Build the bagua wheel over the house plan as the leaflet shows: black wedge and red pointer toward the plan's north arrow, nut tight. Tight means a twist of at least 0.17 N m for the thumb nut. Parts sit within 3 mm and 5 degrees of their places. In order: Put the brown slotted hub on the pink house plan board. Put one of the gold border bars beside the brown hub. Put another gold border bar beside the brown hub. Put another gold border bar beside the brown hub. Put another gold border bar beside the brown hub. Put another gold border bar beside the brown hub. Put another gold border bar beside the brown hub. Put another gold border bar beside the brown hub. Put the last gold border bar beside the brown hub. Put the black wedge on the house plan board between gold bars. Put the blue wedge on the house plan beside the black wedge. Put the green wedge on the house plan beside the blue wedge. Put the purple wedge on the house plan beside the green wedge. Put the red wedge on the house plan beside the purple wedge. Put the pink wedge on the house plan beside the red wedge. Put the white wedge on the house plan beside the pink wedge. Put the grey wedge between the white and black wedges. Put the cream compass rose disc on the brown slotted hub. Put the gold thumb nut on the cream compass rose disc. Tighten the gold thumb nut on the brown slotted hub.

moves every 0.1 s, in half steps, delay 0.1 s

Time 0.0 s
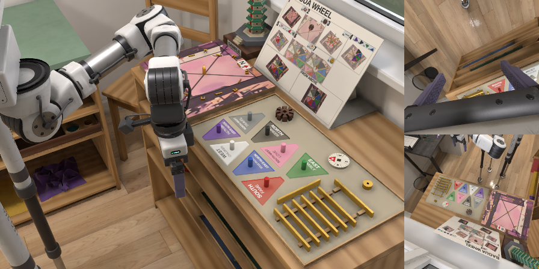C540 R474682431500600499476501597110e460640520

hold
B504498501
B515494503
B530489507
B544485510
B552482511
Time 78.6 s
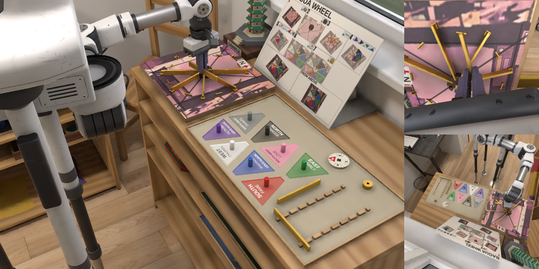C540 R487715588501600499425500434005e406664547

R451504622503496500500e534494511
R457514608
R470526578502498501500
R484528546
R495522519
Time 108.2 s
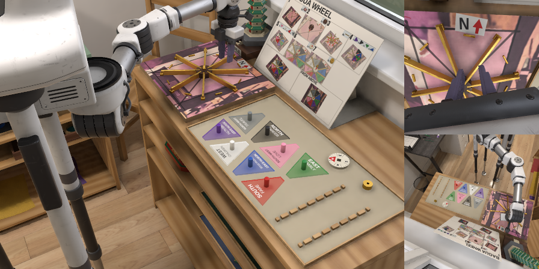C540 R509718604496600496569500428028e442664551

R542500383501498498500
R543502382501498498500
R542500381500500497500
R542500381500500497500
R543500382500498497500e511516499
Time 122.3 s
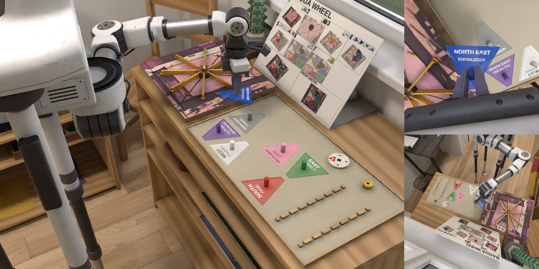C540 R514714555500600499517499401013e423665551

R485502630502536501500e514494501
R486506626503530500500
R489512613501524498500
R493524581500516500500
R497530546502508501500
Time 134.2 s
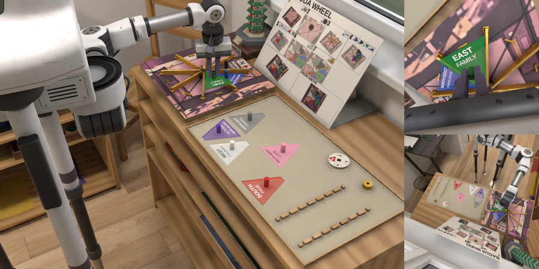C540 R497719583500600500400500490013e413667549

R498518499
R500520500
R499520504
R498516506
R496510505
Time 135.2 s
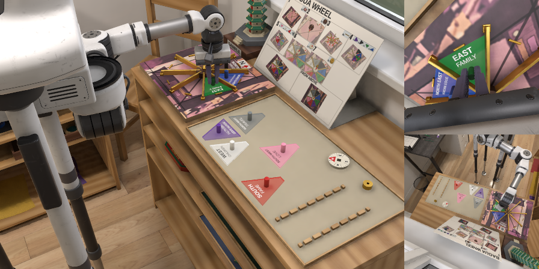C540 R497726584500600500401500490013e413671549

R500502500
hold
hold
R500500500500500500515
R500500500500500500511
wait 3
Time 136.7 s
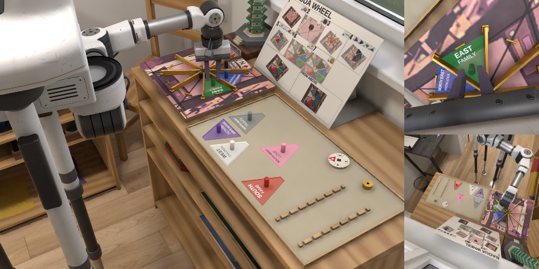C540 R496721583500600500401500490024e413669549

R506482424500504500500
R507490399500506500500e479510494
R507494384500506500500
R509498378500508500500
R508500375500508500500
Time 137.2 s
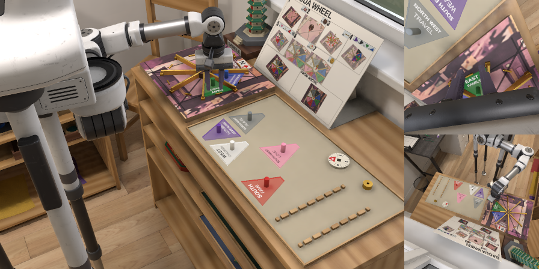C540 R498717560500600501400500494029e408668548

R508502375497508500500
R509508383497506500500
R508518395497506500500
R505528428
R503532460
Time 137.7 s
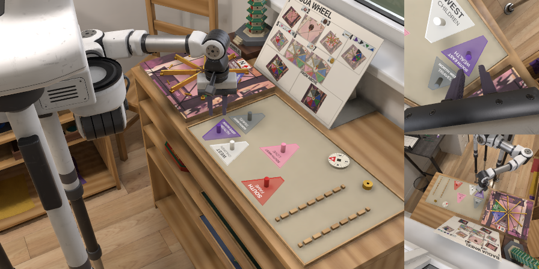C540 R499720530500600500400500501029e410670548

R502522484e506518499
Re501514498
hold
hold
R502510501
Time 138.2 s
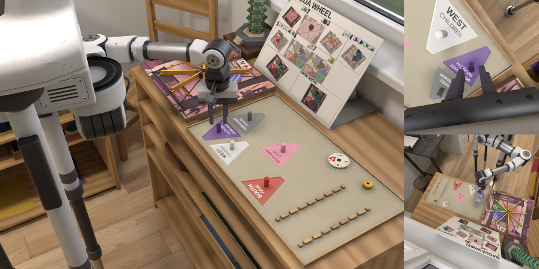C540 R499724527500600499400500501029e411673548

R502520501501500498500
R502526501
R499528502
R502524501
R500516500
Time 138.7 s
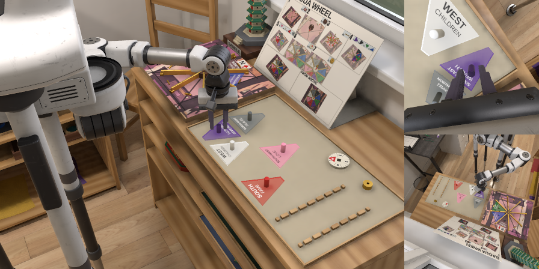C540 R499729527501600500400501501029e411675548

R500508500
hold
hold
R500500500500500500471
hold
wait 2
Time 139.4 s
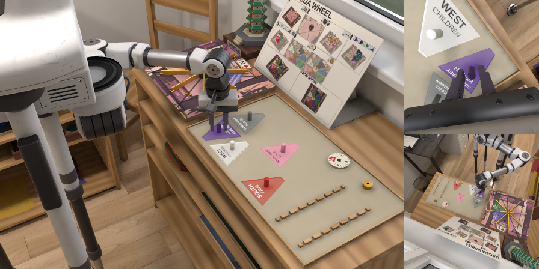C540 R499731527501600500400501501020e411676548

hold
hold
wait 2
R500474500
R499448502500498500500
R495434514500488500500
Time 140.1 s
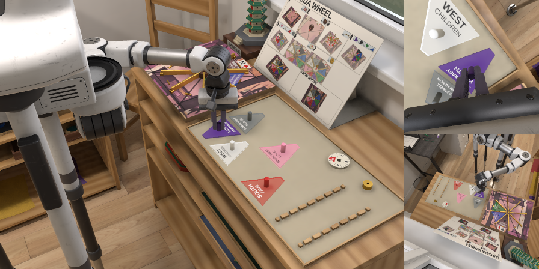C540 R499727527501600500400501500013e411675548

R490438525500474500500
R486452537500452500500
R484468543500434500500e481490495
R484482546499424502500e481498495
R485490542500424500500e486498495
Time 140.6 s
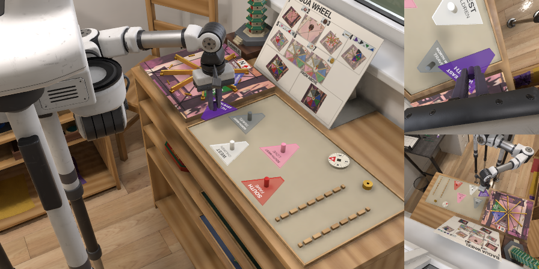C540 R496715535501600500408501462013e407669548

R487496540502422501500e481498495
R486498537502422501500
R486500535500422500500
R487500533500424500500
R487500533500424500500
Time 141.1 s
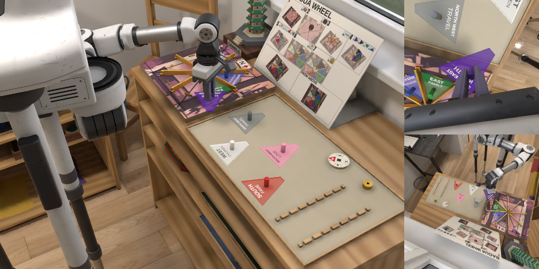C540 R493714546500600500455500410013e403668547

R490500533500422500500
R490500533503422500500e487474497
R488500531503422500500e490466497
R487498533500422500500e490476497
R487500533500422500500e492490497
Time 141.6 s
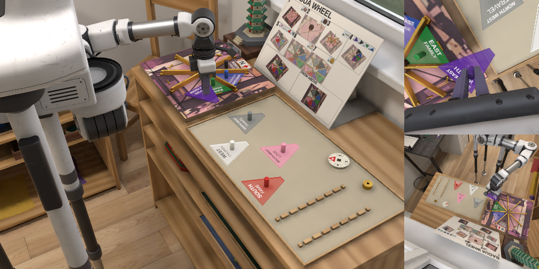C540 R490713554500600500525500403013e400664546

R488502531500422500500e492504497
R490498533501422498500e492498497
R488502531500422500500e494500498
R487500533502424501500
R489498534502424501500
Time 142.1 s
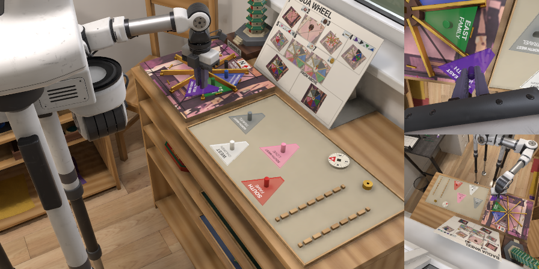C540 R487714563500600500582500443013e398663545

R487500536500422500500
R486500537500422500500
R486500537502422501500
R485502539502422501500
R485504542501424498500
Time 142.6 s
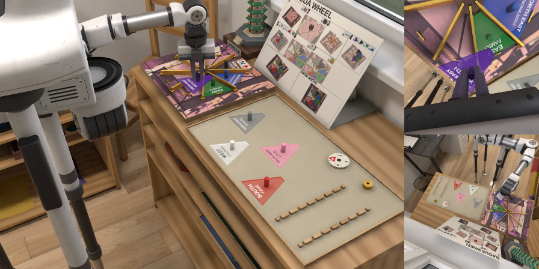C540 R484714573500600500599500511013e398662545

R484508543501430498500
R485514539500442500500e500510500
R490522530502464501500e506518502
R494526521502484501500e506516502
R497518510500494500500
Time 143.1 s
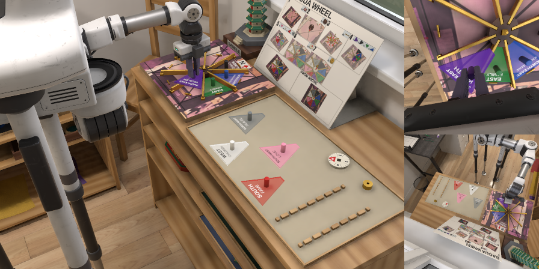C540 R481717583500600500582500557013e398664545

hold
hold
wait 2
R499506502
R497512500
R497518500
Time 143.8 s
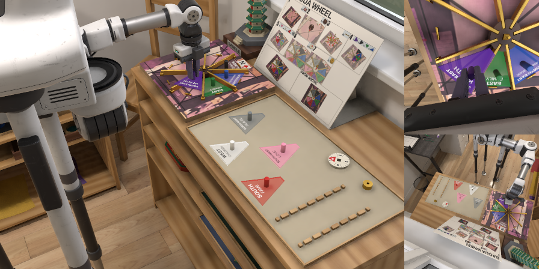C540 R480720583500600500581500559013e398666545

R500520503
R502520504
R504516505
R502510504
R500506503
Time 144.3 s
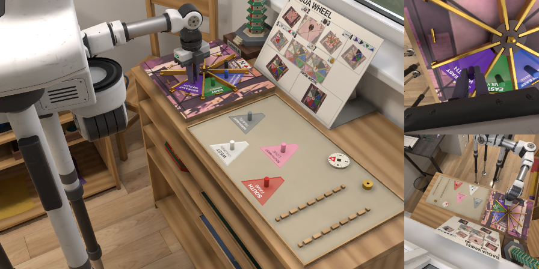C540 R480724584500600500581500559013e398668545

R502508501
R502510501
R500508500
hold
hold
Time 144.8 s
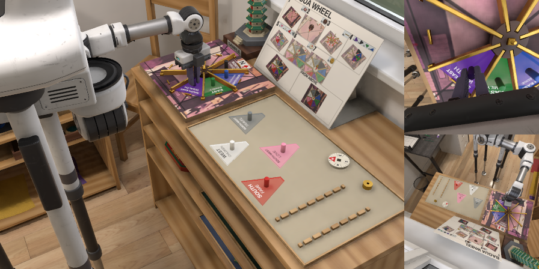C540 R481727585500600500581500559013e399669545

R500500500
hold
hold
R500500500500500500514
R500500500500500500511
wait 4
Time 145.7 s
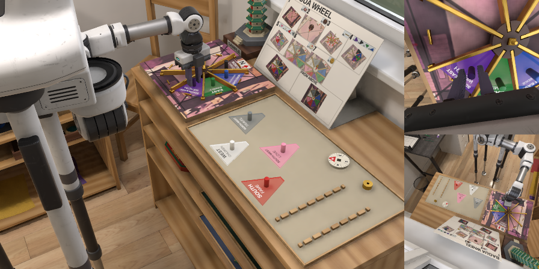C540 R481727585500600500581500559024e399669545

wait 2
R500478500
R502458497
R507456481500502500500
R519468459500508500504
R533480432500516500500
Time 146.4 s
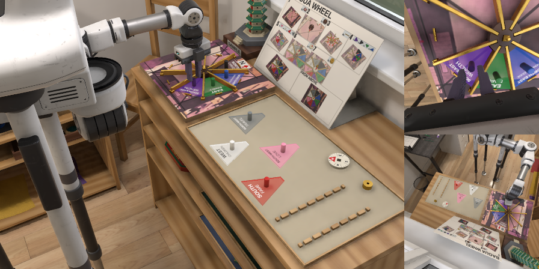C540 R481720583500600500581500558024e398666545

R542490406500522500500
R549496391500528500500
R551498388500532500500e525504510
R553500386499534502500e533508513
R551500385497536500500
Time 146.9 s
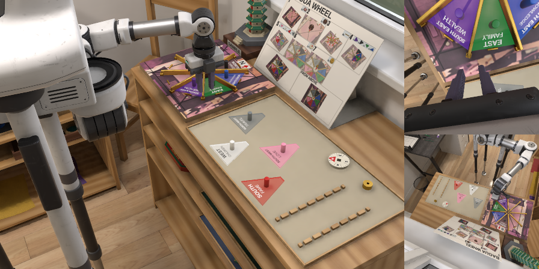C540 R492717559500600501592499540028e402664546

R552500384498538499500
R551500385498540499500
R553500386500542500500
R553500386500542500500
R553500386500540500500e595506511
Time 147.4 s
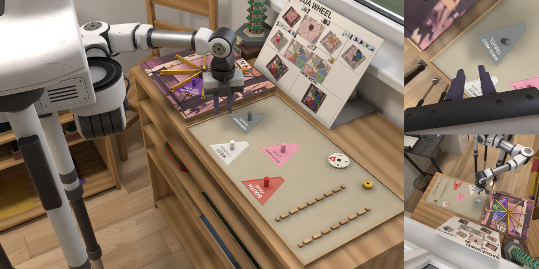C540 R505718528500600501600500505028e417664550

R551500385497538500500
R551500385497538500500
R553500386500536500500
R553500386500534500500
R551502388498532499500
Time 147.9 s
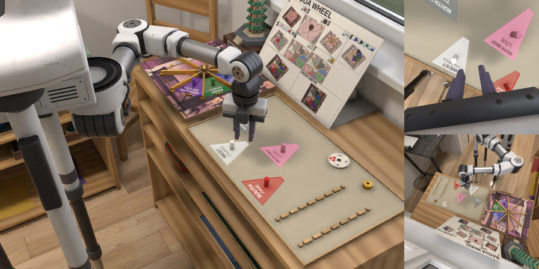C540 R518718497500600500595500470028e445664551

R548508393498528499500e611510467
R543516405500522500500
R529526434500512500500
R514532465
R505522486
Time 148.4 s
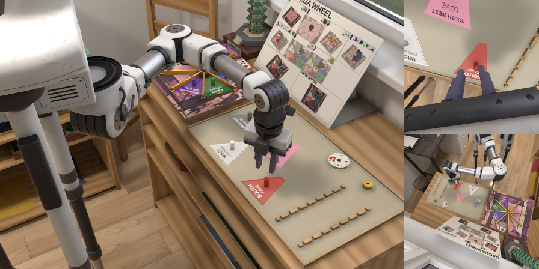C540 R529721472499600501586501450028e472665542

R502508497498500499500
hold
hold
R500510500
R498520499
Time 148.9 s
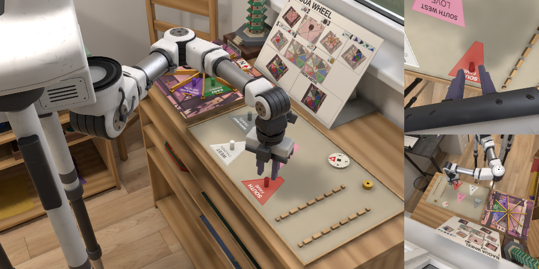C540 R530724470500600500586500450028e473667541

R498526499
R500528500
R500524500
R500516500
hold
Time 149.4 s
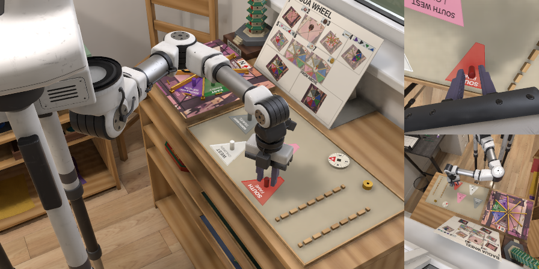C540 R530730470500600500586500450028e473670541

R500502500
R500500500500500500472
hold
hold
hold
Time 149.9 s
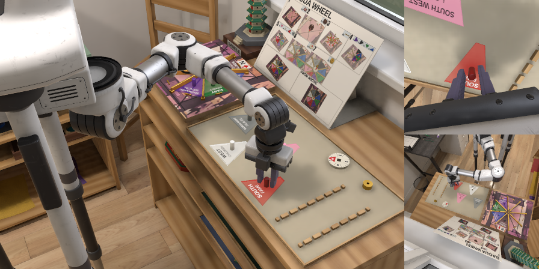C540 R530731470500600500586500450018e473670541

hold
hold
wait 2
R500476500
R499450502
R491430518
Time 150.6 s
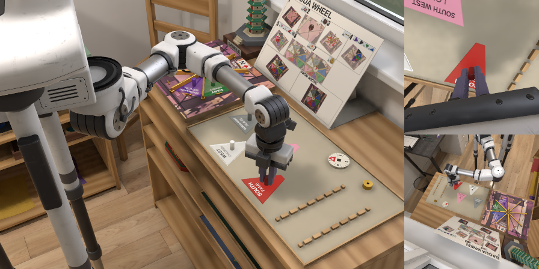C540 R530728470500600500586500450013e473669541

R481426541
R465444571500502500500e426480531
R452466594
R444486608499504502500
R443494613
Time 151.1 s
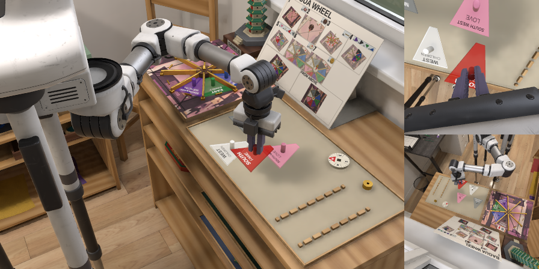C540 R522714487501600500586499449013e458663548

R442500614502504501500
R442502614502504501500e380510505
R443502613500504500500
R443500613500504500500
R443500613502504501500
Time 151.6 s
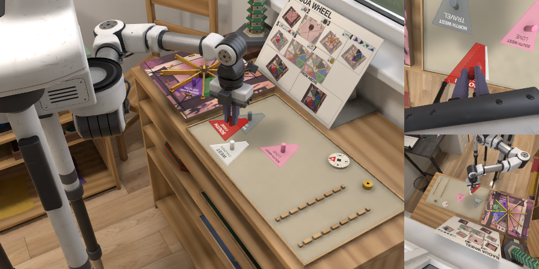C540 R507714517501600499584499445013e425665551

R443500613502504501500
R443500613500506500500
R442500614500506500500e433506479
R443500613e449506481
R443500613502504501500
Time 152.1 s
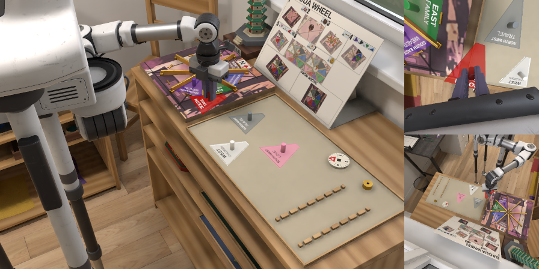C540 R492714547501600499581499441013e403665547

R443500613502504501500
R443500613500504500500
R443502613500504500500
R443502613502504501500
R446506605
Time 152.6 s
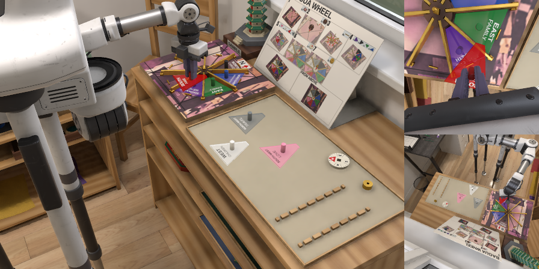C540 R477714578500600499579499439013e394664543

R453514593502502501500
R467526566500502500500
R483532538
R496522515
Re503510500
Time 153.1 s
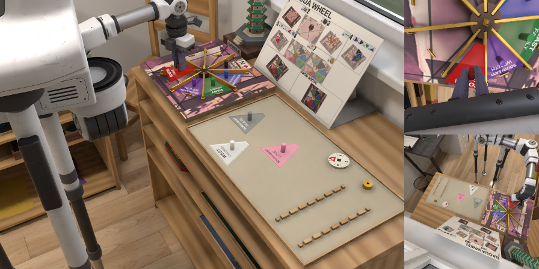C540 R469719596500600499578500437013e395666543

R500500500
hold
R500502500
R501504498
R500510500
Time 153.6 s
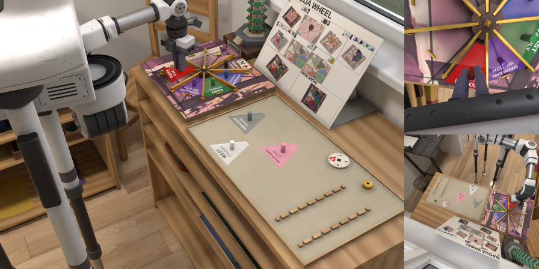C540 R469719596500600500578500437013e395667543

R502518501
R503522502
R504520501
R504516501
R504510501
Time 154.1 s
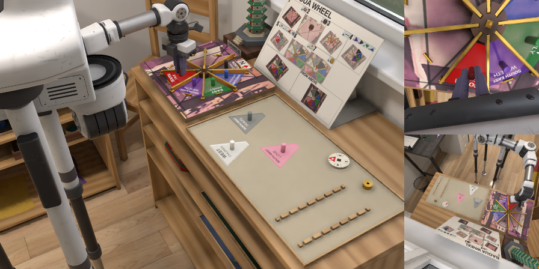C540 R469724597500600500578500437013e396669543

R503506502
R502506501
R500508500
R501508498
hold
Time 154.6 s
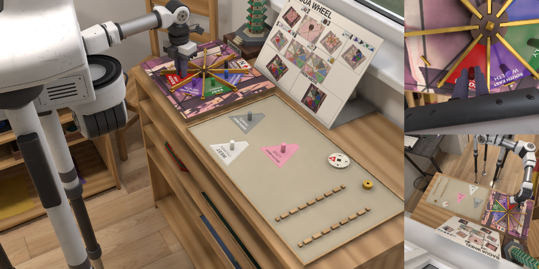C540 R470726597500600500578500437013e396670543

R500502500
hold
hold
R500502500500500500514
R500502500500500500511
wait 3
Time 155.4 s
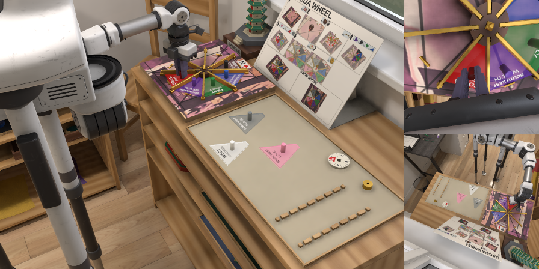C540 R470727597501600500578500437019e396670543

hold
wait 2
R500476500
R502454497500500500504
R517454481
R535470459500498500500
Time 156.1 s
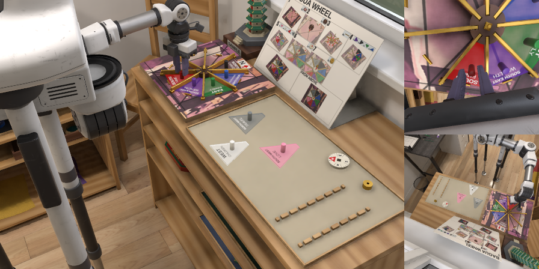C540 R470722597500600500578500437024e396668544

R557482433
R573490412500496500500
R583496400500496500500
R584500398500496500500e542512515
R586500399500496500500
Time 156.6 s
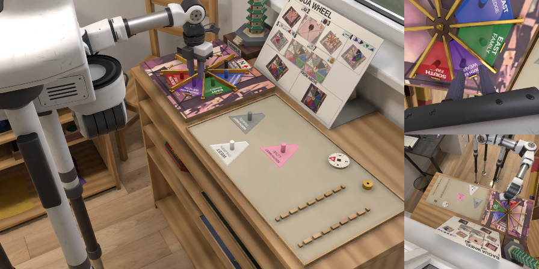C540 R485718578500600500580500439028e400666545

R586500399500494500500
R585500396500494500500
R585500396500494500500
R587500398
R586500399498496499500
